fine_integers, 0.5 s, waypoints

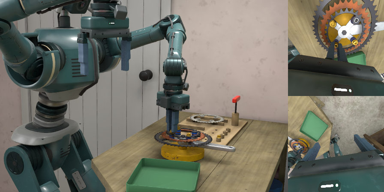R 436 -400 1205, 0 1 -100, -39 -92 0, 110. L 448 19 952, 0 0 -100, 93 -36 0, 11. Base. Camera 945 -1261 1339, -42 89 -20, 90 43 1
43588,-40023,120531,-30747,6182,91,11000,44845,1935,95193,-25855,-17797,9,1102,0,0,0

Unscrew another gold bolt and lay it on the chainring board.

43577,-39997,120566,-30747,6180,88,11000,44836,1937,95320,-22714,-21652,49,873,3,1,0
